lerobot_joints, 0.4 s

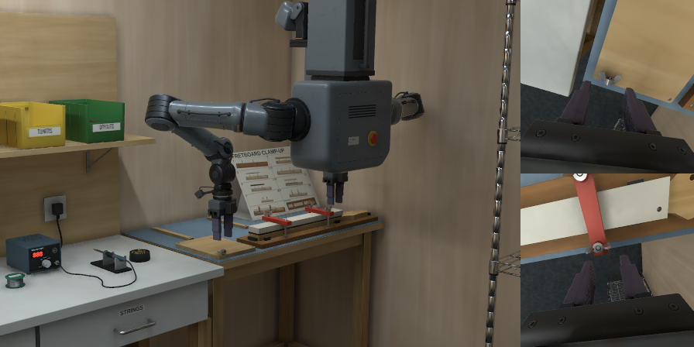R joints 101 80 -118 130 -75 -10 -41, 312 -372 1024, 0 0 -100, 0 -100 0, 38. L joints 97 40 -125 128 -62 -13 2, 325 194 981, 0 0 -100, 16 -99 0, 48. Torso joints 781. Base. Camera -1492 1838 1588, 70 -70 -16, -71 -71 1
{"right_j1.pos": 100.6, "right_j2.pos": 79.9, "right_j3.pos": -117.9, "right_j4.pos": 130.4, "right_j5.pos": -75.4, "right_j6.pos": -9.8, "right_j7.pos": -41.0, "right_grip.pos": 41, "left_j1.pos": 97.4, "left_j2.pos": 40.3, "left_j3.pos": -125.0, "left_j4.pos": 128.5, "left_j5.pos": -62.0, "left_j6.pos": -13.4, "left_j7.pos": 2.3, "left_grip.pos": 51, "t1.pos": 780.9, "forward.pos": 0.0, "left.pos": 0.0, "turn_left.pos": 0.0}

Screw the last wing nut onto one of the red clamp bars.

{"right_j1.pos": 100.6, "right_j2.pos": 79.9, "right_j3.pos": -117.9, "right_j4.pos": 130.4, "right_j5.pos": -75.3, "right_j6.pos": -9.8, "right_j7.pos": -41.0, "right_grip.pos": 41, "left_j1.pos": 95.1, "left_j2.pos": 39.3, "left_j3.pos": -125.5, "left_j4.pos": 126.1, "left_j5.pos": -60.7, "left_j6.pos": -14.7, "left_j7.pos": -0.1, "left_grip.pos": 51, "t1.pos": 781.0, "forward.pos": 0.1, "left.pos": 0.1, "turn_left.pos": 0.0}
